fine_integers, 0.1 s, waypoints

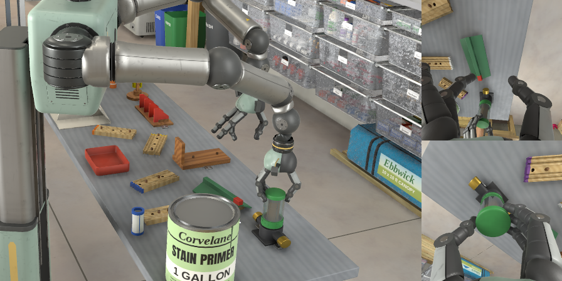R 614 9 1007, -1 0 -100, -97 24 1, 52, tips 0 -33 144, 23 29 146, 0 37 147, -23 28 146. L 536 267 1076, -7 -2 -100, 93 37 -7, 60, tips 0 40 145, 23 -103 129, 0 -38 147, -23 -103 129. Base. Camera 346 -1634 1901, 4 91 -41, 100 -1 6
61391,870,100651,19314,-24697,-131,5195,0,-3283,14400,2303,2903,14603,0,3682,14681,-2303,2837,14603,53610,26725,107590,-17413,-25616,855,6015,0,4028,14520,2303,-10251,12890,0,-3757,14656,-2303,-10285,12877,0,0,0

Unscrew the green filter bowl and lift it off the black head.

61355,975,100750,24634,-19420,1,3741,0,-94,13211,2303,1304,14173,0,937,14006,-2303,1375,14207,53621,26770,107488,-17589,-25487,883,6077,0,4129,14511,2303,-10259,12881,0,-3766,14674,-2303,-10258,12859,12,12,-6
